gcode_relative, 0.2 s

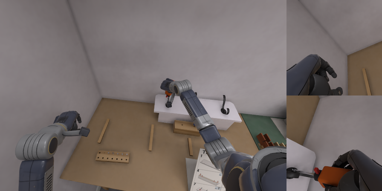R 667 -306 1149, 41 -49 -77, 75 66 -2, 36, tips 15 20 124, 21 71 125, 4 71 126, -13 69 122, -28 66 109. L 459 212 1216, 26 0 -97, -97 0 -26, 13, tips 15 -27 124, 15 -67 126, 6 -43 74, -10 -41 66, -22 -39 60. Base. Camera 114 -17 1708, 69 -14 -71, -20 -98 0

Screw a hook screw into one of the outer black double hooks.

T1 G91 G1 X0.0 Y0.0 Z0.0 A0.0 B0.0 C0.0 S21.2
